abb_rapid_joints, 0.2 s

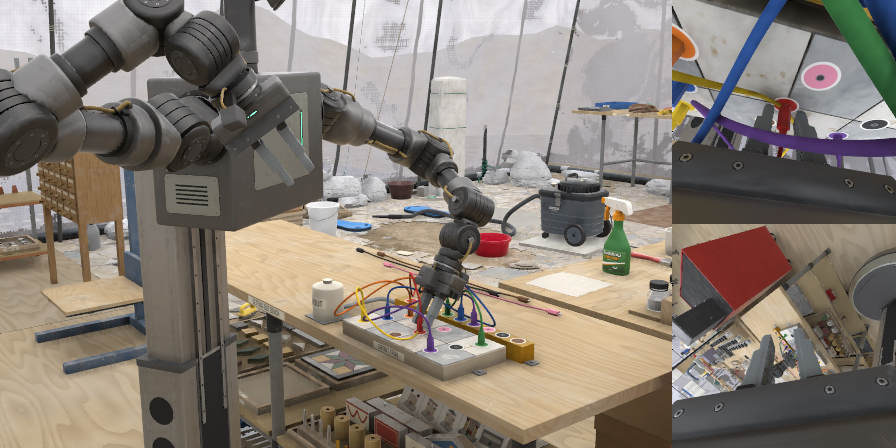R joints 146 85 -96 138 -79 36 34, 358 -362 501, 37 47 -80, -70 -42 -57, 24. L joints 48 61 -81 108 -62 5 9, 313 299 60, -27 -46 -85, 86 -50 0, 25. Torso joints 911. Base. Camera 882 -1325 659, -42 88 -21, 90 43 -2
T_ROB_R: MoveAbsJ [145.9,85.2,-96.3,137.8,-79.2,35.6,33.5], vmax, fine, tool0;
T_ROB_R: g_MoveTo 24.1;
T_ROB_L: MoveAbsJ [48.1,60.7,-81.4,108.3,-62.2,4.5,9.3], vmax, fine, tool0;
T_ROB_L: g_MoveTo 24.6;
Set_torso [911.0];
Set_base [0.0,0.0,0.0];

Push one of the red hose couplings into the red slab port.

T_ROB_L: g_MoveTo 0.0;
